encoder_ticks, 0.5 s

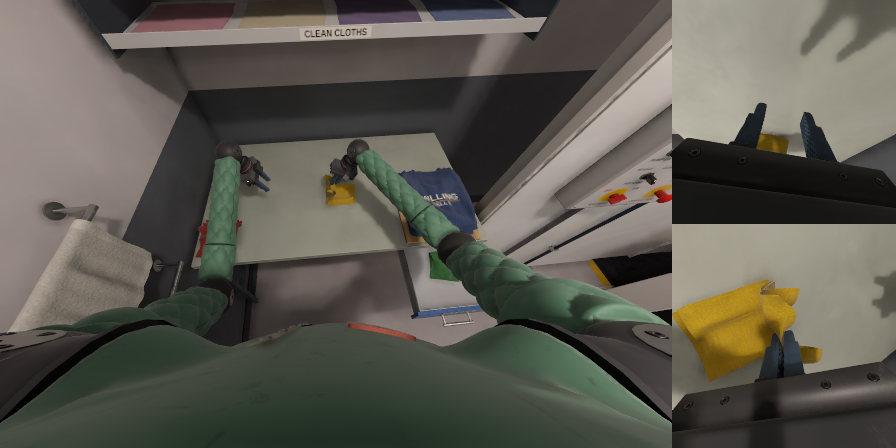R joints 36 16 -43 78 56 -78 33, 830 12 888, 2 47 -88, -4 88 47, 4. L joints 20 13 1 88 37 -101 -83, 802 305 912, 11 -40 -91, 99 6 9, 45. Torso joints 920. Base. Head 0 58. Camera 134 1 1664, 52 0 -85, 0 -100 0
2455,2228,1556,2934,2689,1161,2423,4,2274,2196,2062,3050,2465,902,1102,45,920,0,0,2048,2047,2708

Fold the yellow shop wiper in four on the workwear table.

2403,2242,1635,2896,2824,1219,2285,0,2275,2196,2062,3049,2465,902,1102,45,920,0,0,2048,2046,2707
